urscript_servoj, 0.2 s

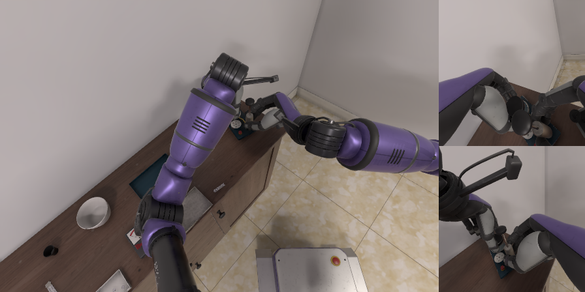R joints 61 2 -75 96 7 -74 122, 771 287 75, 25 70 -67, 94 -34 0, 22, tips 26 56 217, 42 104 219, 11 106 219, -18 75 98, -39 73 89. L joints 49 31 -30 104 24 -97 42, 858 364 71, 0 0 -100, -98 -20 0, 71, tips 26 -29 218, 42 -126 220, 11 -126 219, -17 -70 115, -37 -69 104. Torso joints 394. Camera 251 346 747, 51 9 -85, -1 -99 -11
servoj([1.0624, 0.0278, -1.3003, 1.6697, 0.1136, -1.2955, 2.1257]) # right
rq_move(221) # right
set_thumb([0.026, 0.056, 0.217]) # right
set_index([0.042, 0.104, 0.219]) # right
set_middle([0.011, 0.106, 0.219]) # right
set_ring([-0.018, 0.075, 0.098]) # right
set_little([-0.039, 0.073, 0.089]) # right
servoj([0.8524, 0.5346, -0.5235, 1.8140, 0.4183, -1.7000, 0.7269]) # left
rq_move(147) # left
set_thumb([0.026, -0.029, 0.218]) # left
set_index([0.042, -0.126, 0.220]) # left
set_middle([0.011, -0.126, 0.219]) # left
set_ring([-0.017, -0.070, 0.115]) # left
set_little([-0.037, -0.069, 0.104]) # left
set_torso([0.394])

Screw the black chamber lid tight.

servoj([1.0619, 0.0282, -1.2993, 1.6697, 0.1138, -1.2950, 2.1266]) # right
rq_move(243) # right
set_thumb([0.027, 0.068, 0.214]) # right
set_index([0.041, 0.100, 0.218]) # right
set_middle([0.011, 0.098, 0.216]) # right
set_ring([-0.018, 0.076, 0.098]) # right
set_little([-0.038, 0.072, 0.089]) # right
rq_move(174) # left
set_thumb([0.029, -0.067, 0.210]) # left
set_index([0.040, -0.110, 0.216]) # left
set_middle([0.010, -0.110, 0.214]) # left
set_ring([-0.017, -0.071, 0.110]) # left
set_little([-0.037, -0.069, 0.100]) # left
